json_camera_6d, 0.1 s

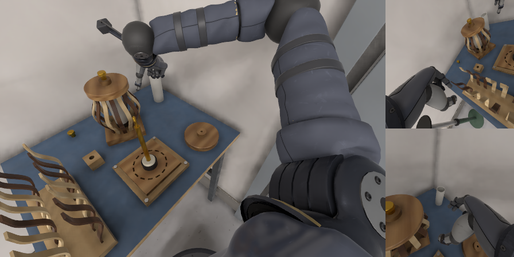R -164 -168 585, -35 54 77, 33 -69 64, 72, tips 15 3 124, 24 91 126, 6 90 125, -10 40 66, -21 40 59. L -437 75 282, 0 68 74, 33 70 -64, 11, tips 15 -29 124, 15 -65 125, 6 -44 74, -10 -40 66, -22 -39 60. Base. Camera 570, 0 -68 -73
{"right": {"position": [-0.164, -0.168, 0.585], "rotation": [-0.875, -0.480, -0.068, 0.331, -0.694, 0.640], "gripper": 0.072, "thumb": [0.015, 0.003, 0.124], "index": [0.024, 0.091, 0.126], "middle": [0.006, 0.090, 0.125], "ring": [-0.010, 0.040, 0.066], "little": [-0.021, 0.040, 0.059]}, "left": {"position": [-0.437, 0.075, 0.282], "rotation": [0.945, -0.239, 0.223, 0.327, 0.697, -0.638], "gripper": 0.011, "thumb": [0.015, -0.029, 0.124], "index": [0.015, -0.065, 0.125], "middle": [0.006, -0.044, 0.074], "ring": [-0.010, -0.040, 0.066], "little": [-0.022, -0.039, 0.060]}, "base": [0.000, 0.000, 0.000]}

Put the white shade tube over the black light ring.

{"right": {"position": [-0.169, -0.168, 0.592], "rotation": [-0.876, -0.477, -0.063, 0.331, -0.691, 0.642], "gripper": 0.072, "thumb": [0.016, 0.003, 0.124], "index": [0.024, 0.091, 0.126], "middle": [0.006, 0.090, 0.125], "ring": [-0.010, 0.040, 0.066], "little": [-0.021, 0.040, 0.059]}, "left": {"position": [-0.441, 0.074, 0.289], "rotation": [0.945, -0.240, 0.221, 0.327, 0.692, -0.643], "gripper": 0.011, "thumb": [0.015, -0.029, 0.124], "index": [0.015, -0.066, 0.125], "middle": [0.006, -0.044, 0.074], "ring": [-0.010, -0.040, 0.066], "little": [-0.021, -0.039, 0.060]}, "base": [0.000, 0.000, -0.002]}
